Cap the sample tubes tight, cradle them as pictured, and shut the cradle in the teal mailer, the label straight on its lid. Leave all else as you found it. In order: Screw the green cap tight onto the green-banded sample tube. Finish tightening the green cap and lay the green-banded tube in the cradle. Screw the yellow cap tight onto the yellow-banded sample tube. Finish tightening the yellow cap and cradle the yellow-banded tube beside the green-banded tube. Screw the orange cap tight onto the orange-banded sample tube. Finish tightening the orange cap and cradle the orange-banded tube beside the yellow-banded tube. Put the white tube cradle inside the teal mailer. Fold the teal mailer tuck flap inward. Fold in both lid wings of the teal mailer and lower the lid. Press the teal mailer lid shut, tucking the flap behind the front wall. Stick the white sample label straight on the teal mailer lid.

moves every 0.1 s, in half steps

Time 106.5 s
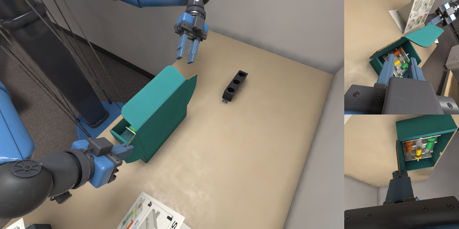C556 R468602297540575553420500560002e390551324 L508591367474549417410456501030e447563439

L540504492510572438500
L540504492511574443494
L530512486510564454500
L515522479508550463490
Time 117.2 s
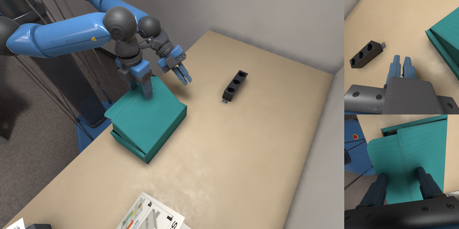C556 R470611352503600497580496440061e389561359 L513622372554573459416553484009e420567446

L533510458514562521497
L524512454506570528500
L515512449499576533500
L505510451496566529500
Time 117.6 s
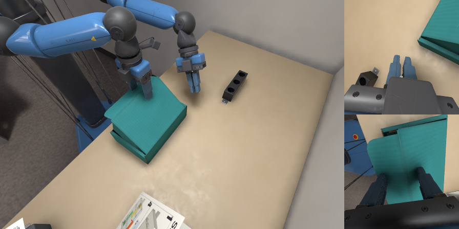C556 R470611352503600497580496440061e389561359 L518624363519582446411538526009e443563433

L497510453495552522500
L485512454497542519500
L474514450499524511500
L463520445500508504500
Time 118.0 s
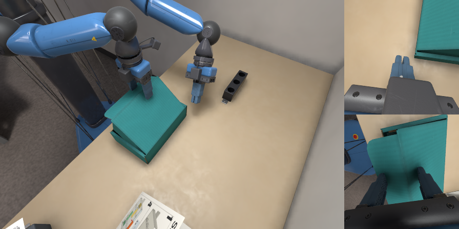C556 R470611352503600497580496440061e389561359 L516628351483580443422525558003e461553422

L458524442
L460520446
L467516460
R498502499497500496497 L472512476
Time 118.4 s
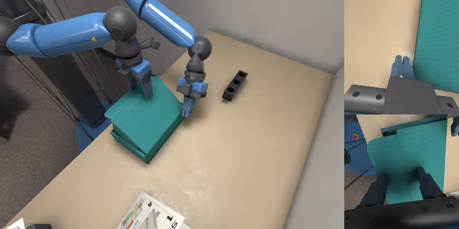C556 R470611352503600497580496440061e389561359 L508632339482580443422524558003e460551416

R500508500489500486500 L476508490
R500510500485500481500 L480504499
R500504500491500486500
R500500500
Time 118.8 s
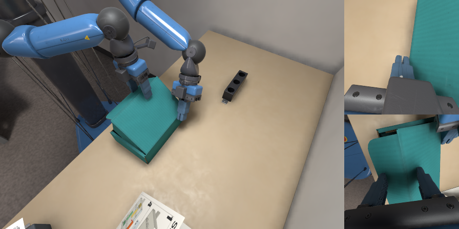C556 R470612352513599490579484441059e383563360 L504633338483580443422524558003e457553417

L499502502
hold
hold
hold
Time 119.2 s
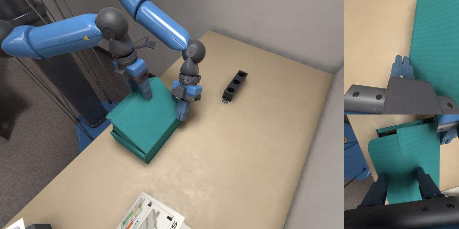C556 R470612352513599490579483441059e382563360 L504633338483580443422524558003e457553417

R501508498488500485496
R504516497477500470491
R503518499471500465500
R504516497470500462487
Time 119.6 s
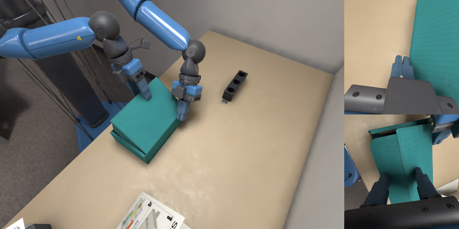C556 R470615352530592477574462444050e373565362 L504633338483580443422524558003e457553417

R504516497471500460500
R504516497471500460496
R504518497475498467500
R500518500481498472500
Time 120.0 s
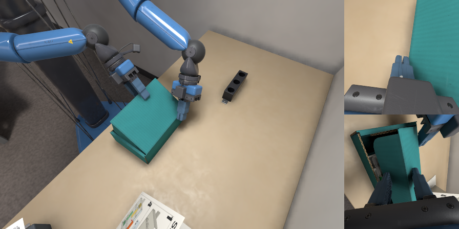C556 R471618351554574460559433456042e360567362 L504633338483580443422524558003e457553417

R499520502484500478500
R496520503486500484500
R495520504492500489503
R495522504498500495504
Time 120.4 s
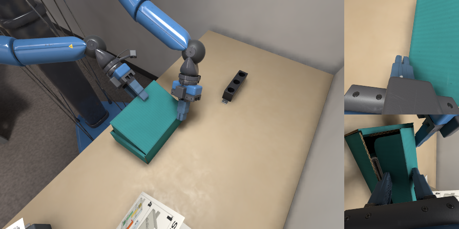C556 R470622352563562453550422463043e357567362 L504633338483580443422524558003e457553417

R495518504500500500500
R496514503503500506512
R491510504518502525500
R485510508533502544505
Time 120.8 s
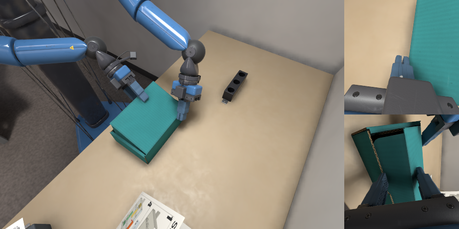C556 R468625353557570457556428458058e358567362 L504633338483580443422524558003e457553417

R486510511538500549500
R485512512535498545500
R488518510525498533500
R492522507514500521500
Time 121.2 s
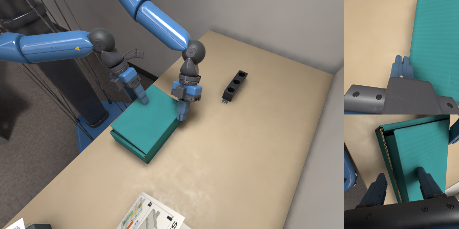C556 R465627355534591475573458446062e367566362 L504634338482580443422524558003e457553417

R495524506506500510500
R495524504503500504500
R497524501
R498522499
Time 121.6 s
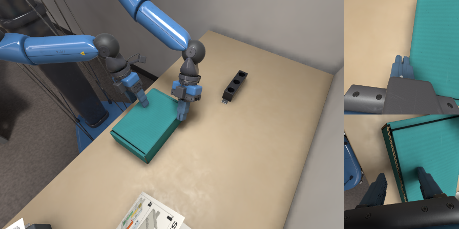C556 R464633356527594479575466444062e369566362 L504633338483580443422524558003e457553417

R500516500
R500510500
hold
hold
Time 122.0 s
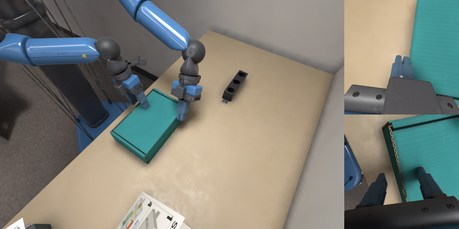C556 R464635356528594479575465444062e369566363 L504633338483580443422524558003e457553417

hold
R500494500 L505494496
R500484500 L508486493
R500468500 L511470492
R497460496 L508456493500500500505
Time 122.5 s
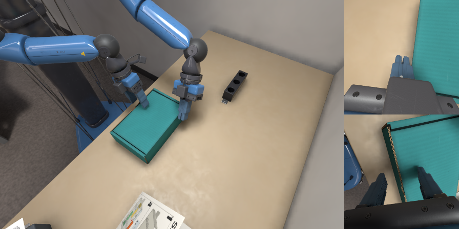C556 R464632356527594479575466444062e369566362 L505631337482580443422524558003e458553417

R484472483501500498500 L493460505504500502500
R467488463502500496496 L473474518508500506513
R450496440504500493500 L456472529511500510500
R437498422505500491493 L443466536514500512522
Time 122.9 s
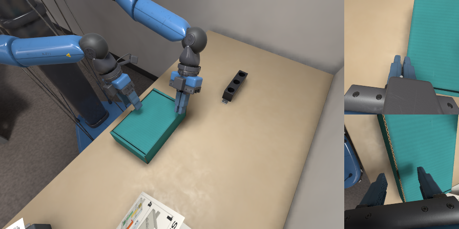C556 R458627348530594481575465443058e360567361 L501622340479582447421518559014e452557420

R427498415504502493500 L440464539516500513500
R426496412502502492496 L445466537516500513503
R427496410500504491500 L458474528512500511500
R427498410498506490497 L474484516507500508500
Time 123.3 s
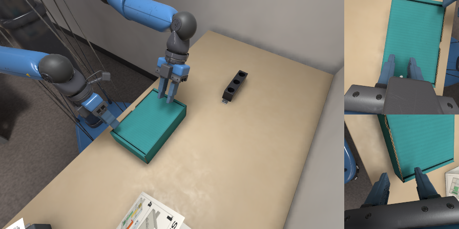C556 R441627328536592483571461441051e345567364 L489615348473586456420505559028e445561425

R427498410497508489500 L487494507
R428498409494510490497 L496498503
R426498408491514491500
R424498407491514491497
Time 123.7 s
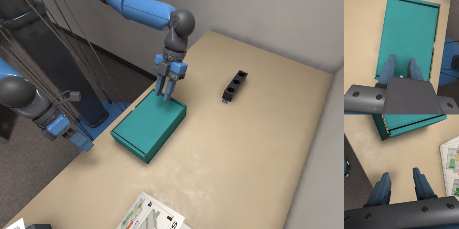C556 R425626308542588478563454438045e340565373 L487614349471586457420503560028e444561426

R425496405488514492500
R425496405488516494497
R425498405485514494500
R423498404483514494497
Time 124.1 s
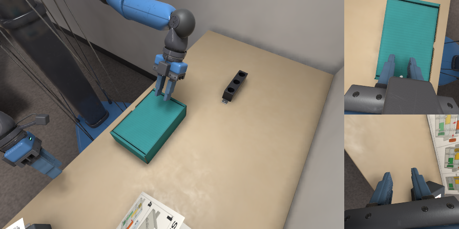C556 R409625288545583466553445436039e346565378 L487614349471586457420503560028e444561426

R423496404482514495500
R423496404481512497497
R426496408480512499500
R431496415482512500500
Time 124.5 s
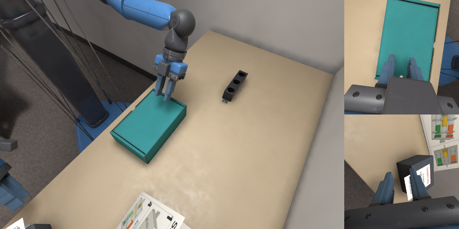C556 R392624267544575451545434440033e352567373 L487614349471586457420503560028e444561426

R448496435487508500500
R468496457491506500500
R484498478
hold
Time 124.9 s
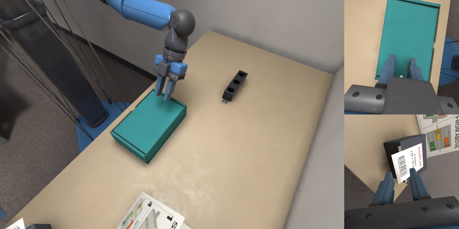C556 R384624257542571444542430443033e354567368 L487614349471586457420503560028e444561426

hold
hold
hold
R505510494498500499500
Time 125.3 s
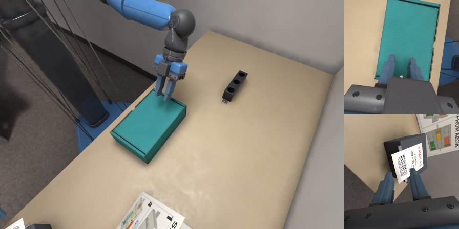C556 R384624257542571444542430443033e354567368 L487614349471586457420503560028e444561426

R511520488
R514524482
R515524481
R514522482
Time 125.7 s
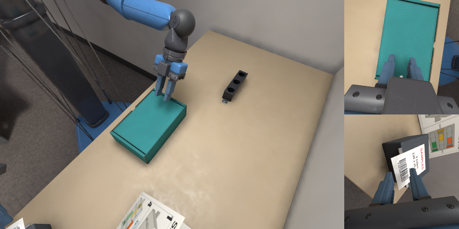C556 R386629253542571443542429443033e354567364 L487614349471586457420503560028e444561426

R512516486500500500489
R506500492
R502484496500500500479
R500480500
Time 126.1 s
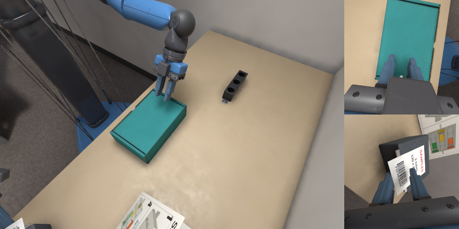C556 R388629251542571443542429443032e354567361 L487614349471586457420503560028e444561426

R501482498
R504488493498500499482
hold
R501502498
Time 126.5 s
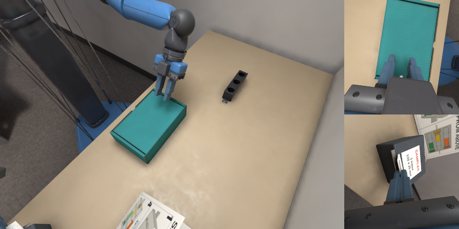C556 R388627251542570443542429443000e354567362 L487614349471586457420503560028e444561426

hold
hold
hold
R502484496
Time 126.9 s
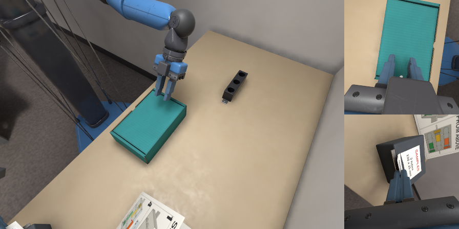C556 R388627251542570443542429443000e354567362 L487614349471586457420503560028e444561426

R505466494
R506458492
R506456492
R508450488
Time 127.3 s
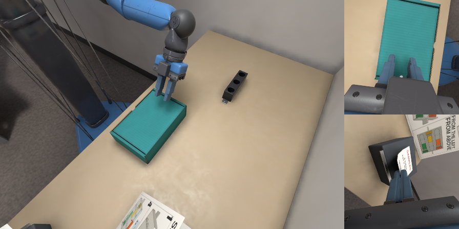C556 R390618249542570443542429443000e354567361 L488614349471586457420503560028e444561426

R511446488
R511440492
R514436503500498500500
R534454531500496500500
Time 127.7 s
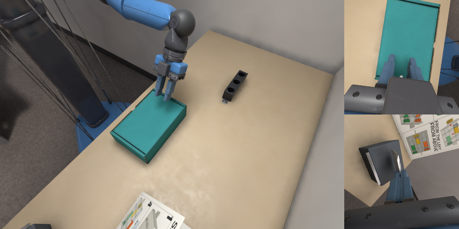C556 R392605248542570443542429444000e354567360 L487614349471586457420503560028e444561426

R556480561500494500500
R569494576500492500500
R571500580500492500500
R573504581501492498500
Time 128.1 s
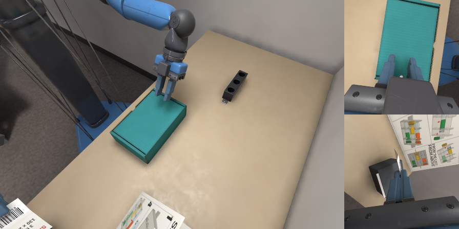C556 R404603261544571445545429445000e351567370 L487614349471586457420503560028e444561426

R573504581501490498500
R573504581500490500500
R573504581498492499500
R573504581501492498500
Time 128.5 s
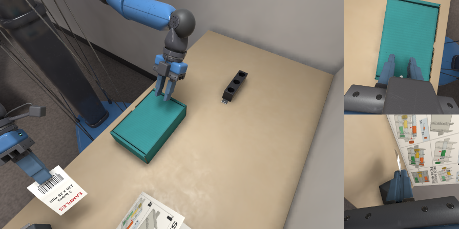C556 R422604281548571448549429449000e344566374 L487614349471586457420503560028e444561426

R573502581501490498500
R573504581501490498500
R573506581501490498500
R573504581500492500500
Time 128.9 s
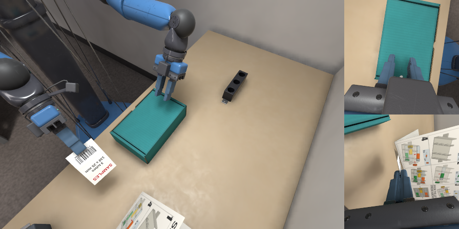C556 R438604299552570451551429452000e340566370 L487614349471586457420503560028e444561426

R575504581500492500500
R576504580503490499500
R573504581503490499500
R573504581500492500500
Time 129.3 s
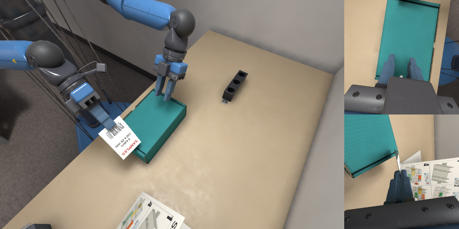C556 R455605317555570454554429455000e345567364 L487614349471586457420503560028e444561426

R573504581500492500500
R572504578502490501500
R566504572503492499500
R549502557503494499500
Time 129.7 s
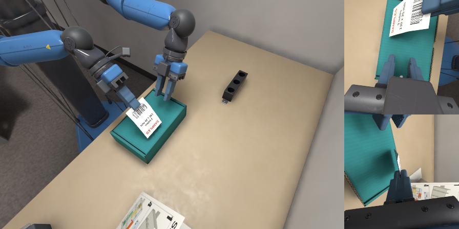C556 R470606334557570458557429458000e357567361 L487614349471586457420503560028e444561426

R533500537500496500500
R516500517
hold
R498500499502498501500
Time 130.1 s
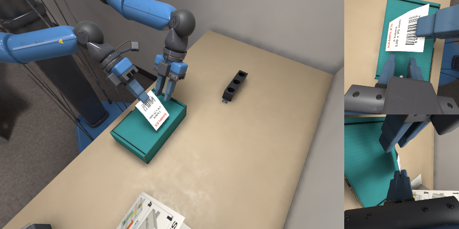C556 R475606339558570458557429459000e361567362 L488614349471586457420503560028e444561426

hold
hold
R496516503
R493532505
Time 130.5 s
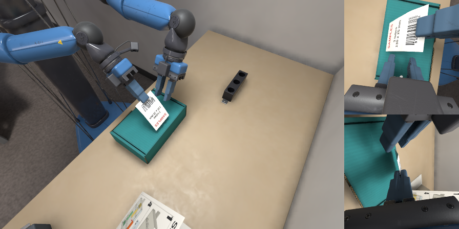C556 R475608339558571459558429459000e361567362 L487614349471586457420503560028e444561426

R489534508
R483530511
R482528513
R482530513 L497500496
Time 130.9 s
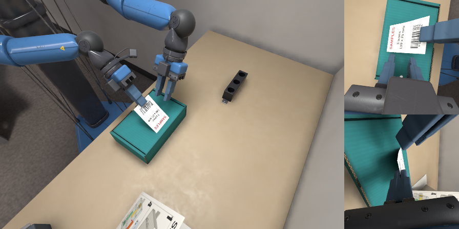C556 R471615342558571459558429459000e358567362 L487614349471586457420503560028e444561426

R483532511 L487500482504500497500
R486534511 L475504465509500496500
R489532508 L464518448514498491500
R494530503 L457536439515496488500
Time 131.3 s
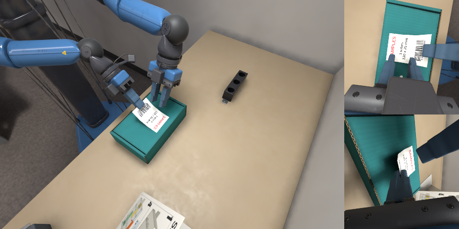C556 R468622344558571459558429460000e356567361 L483616341474589463419502559028e443560422

R496526503 L465548450512498490500
R497520501 L478550468508498493500
R499512502 L491544486
L498534499
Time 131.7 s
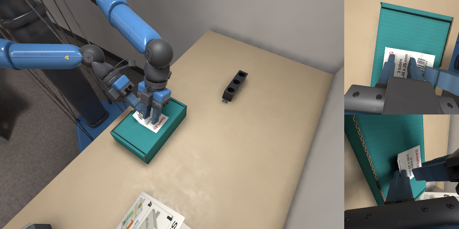C556 R468627344558571459558429459000e356567361 L477626333480593469419502558028e442558415

L501524503500500500500
R500498500500502500513 L502516501
R501496498 L500508500
R502494496
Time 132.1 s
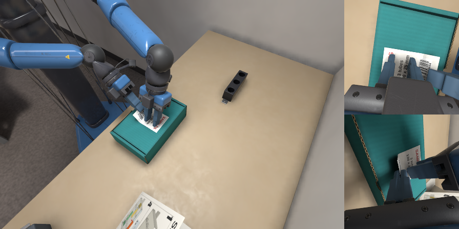C556 R468627344558571459558429459000e357567362 L477630334480593468419502558028e443558415

R502496496500500500500
R500496500
R490490506
R481482510500500500507
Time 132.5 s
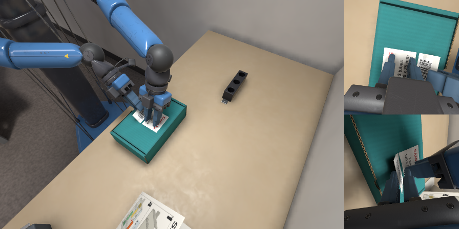C556 R468626344558571459557429459013e355567361 L477630334480593468419503558028e443558415

R469480513
R455480513500500500511
R445478503
R438476488500500500517 L497504501502500501514
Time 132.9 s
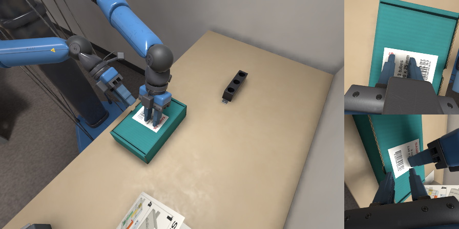C556 R459621347558570459557429459031e345567360 L477630334480593468419503558028e443558415

R428470470 L497492501
R420466454500500500518 L495480504502500501528
R420464450 L489478508
R426466455500500500508 L482486513500500500537
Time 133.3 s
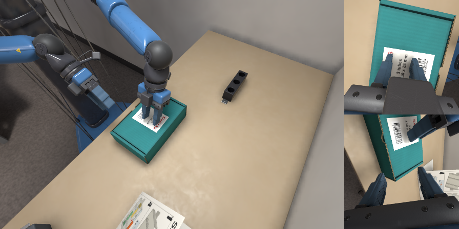C556 R441613338558571459558429459064e327563361 L476627334480593469419502558044e441559416

R445476467 L482498513
R466484478 L486508511
R484494487 L493516505
L500518500
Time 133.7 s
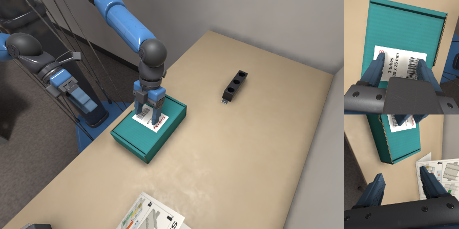C556 R432609333558571460558429459071e319560365 L473628337480593469418502558066e439560419

L503516499
R500500500 L500512500
L499508502
L499504502
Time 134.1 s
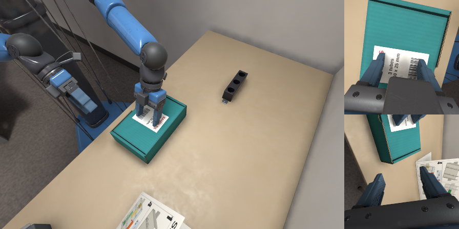C556 R432609333558571459558429459071e319560365 L473630336481593469419503558066e439560419

L500490500
L501468503499500502500
L507446517497500496500
L513436536493500492500
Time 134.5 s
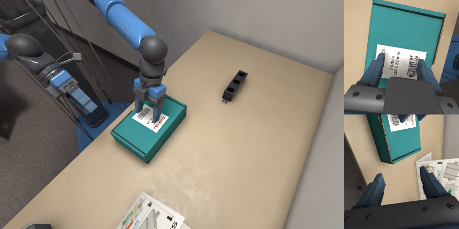C556 R432610332558571459558429459071e319560365 L474624338482593468419504558066e438561421

L522442558489500486500
L529452574487500482500
L531460575487500482500
L529466567489500483500
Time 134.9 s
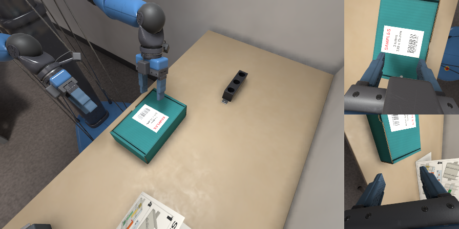C556 R432609333558571459558429459071e319560365 L480612352493591459420519557066e430566435

L522476549491500486500
L515486532496500491500
R500500500 L508494515497500496500
hold
